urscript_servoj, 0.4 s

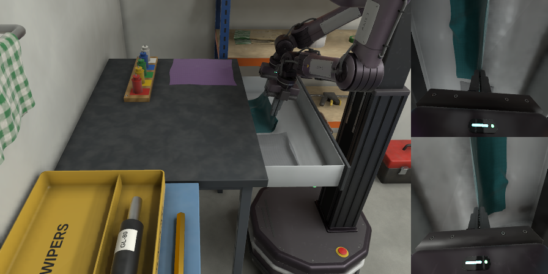R joints -48 -7 9 108 -6 -48 -96, 197 -250 738, 20 0 -98, 98 -1 20, 2. L joints 5 6 -86 79 19 -72 -23, 199 -100 737, 19 0 -98, -98 0 -19, 2. Torso joints 856. Base. Camera 514 1005 1422, -4 -81 -58, -100 4 1
servoj([-0.8374, -0.1307, 0.1591, 1.8843, -0.0999, -0.8426, -1.6820]) # right
rq_move(250) # right
servoj([0.0825, 0.0972, -1.4925, 1.3818, 0.3393, -1.2557, -0.4048]) # left
rq_move(250) # left
set_torso([0.856])
set_base([0.000, 0.000, 0.0000])

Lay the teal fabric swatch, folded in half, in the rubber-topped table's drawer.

servoj([-0.8756, -0.1264, 0.1653, 1.7967, -0.1100, -0.6743, -1.6812]) # right
rq_move(255) # right
servoj([0.0848, 0.0734, -1.6140, 1.2835, 0.4161, -1.1779, -0.3461]) # left
rq_move(254) # left
set_base([0.000, 0.000, -0.0002])
